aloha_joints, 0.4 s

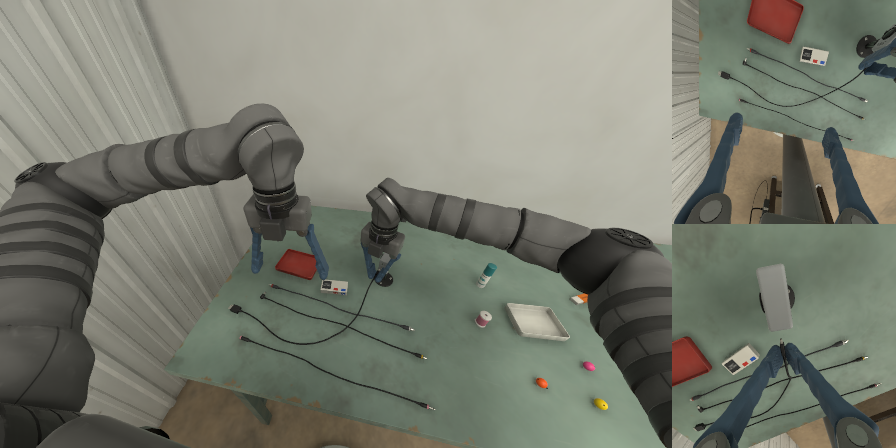R joints 87 14 -93 87 -126 105 -121, 529 5 105, 0 0 -100, -33 -94 0, 5. L joints 97 49 -76 129 -120 128 -136, 374 182 264, 0 0 -100, 13 -99 0, 124. Camera 103 20 618, 76 18 -62, 23 -97 0
[1.690, 0.856, -1.321, 2.250, -2.086, 2.230, -2.377, 1.00, 1.519, 0.252, -1.617, 1.522, -2.195, 1.828, -2.104, 0.04]

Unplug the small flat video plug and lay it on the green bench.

[1.690, 0.856, -1.321, 2.250, -2.086, 2.230, -2.377, 1.00, 1.393, 0.241, -1.643, 1.506, -2.274, 1.740, -2.056, 0.00]
